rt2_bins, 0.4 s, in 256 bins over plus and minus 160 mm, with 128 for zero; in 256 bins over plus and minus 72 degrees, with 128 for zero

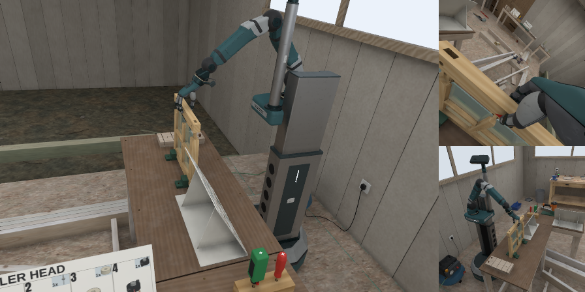R 40 588 356, 0 -4 -100, 0 100 -4, 27, tips 15 29 126, 22 71 127, 4 72 128. Base. Camera -1280 927 929, 81 -32 -49, -32 -94 9

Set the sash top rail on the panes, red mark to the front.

0 128 128 120 128 128 128 222 128 128 128 128 128 128 128 128 128 128 128 128
